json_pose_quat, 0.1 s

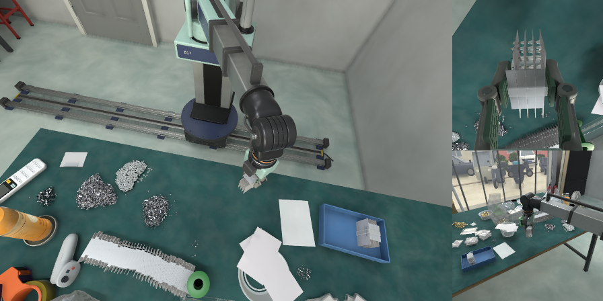R 728 306 137, 0 0 -100, 68 74 0, 35. Base. Camera 982 235 693, -50 -4 -86, -19 98 7
{"arm": {"position": [0.728, 0.306, 0.137], "rotation": [0.001, -0.363, -0.932, -0.001], "gripper": 0.035}, "base": [0.000, 0.000, 0.000]}

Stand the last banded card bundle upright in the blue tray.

{"arm": {"position": [0.729, 0.312, 0.137], "rotation": [0.001, -0.359, -0.933, -0.001], "gripper": 0.022}}
